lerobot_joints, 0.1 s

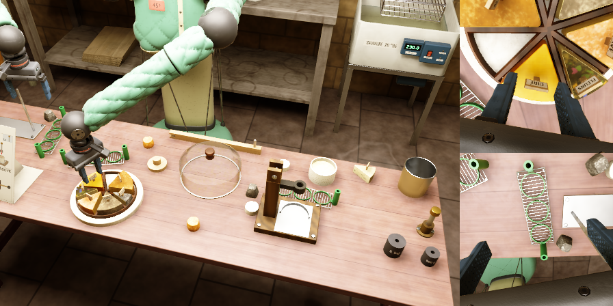R joints -29 123 18 124 107 -62 43, 608 -414 224, 0 0 -100, 0 -100 0, 110. L joints 102 3 -121 77 -70 63 121, 828 -170 77, 0 0 -100, 81 -59 0, 44. Torso joints 576. Base. Camera 1754 325 1093, -72 -4 -69, -6 100 1
{"right_j1.pos": -28.7, "right_j2.pos": 122.9, "right_j3.pos": 17.6, "right_j4.pos": 124.2, "right_j5.pos": 106.7, "right_j6.pos": -62.3, "right_j7.pos": 43.4, "right_grip.pos": 100, "left_j1.pos": 101.8, "left_j2.pos": 2.5, "left_j3.pos": -121.4, "left_j4.pos": 77.0, "left_j5.pos": -70.2, "left_j6.pos": 63.4, "left_j7.pos": 120.7, "left_grip.pos": 40, "t1.pos": 575.7, "forward.pos": 0.0, "left.pos": 0.0, "turn_left.pos": 0.0}

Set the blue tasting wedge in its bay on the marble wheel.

{"right_j1.pos": -28.6, "right_j2.pos": 122.9, "right_j3.pos": 17.5, "right_j4.pos": 124.2, "right_j5.pos": 106.7, "right_j6.pos": -62.3, "right_j7.pos": 43.4, "right_grip.pos": 100, "left_j1.pos": 103.9, "left_j2.pos": 3.3, "left_j3.pos": -120.1, "left_j4.pos": 78.0, "left_j5.pos": -69.0, "left_j6.pos": 65.2, "left_j7.pos": 120.5, "left_grip.pos": 40, "t1.pos": 575.8, "forward.pos": 0.0, "left.pos": 0.0, "turn_left.pos": 0.0}
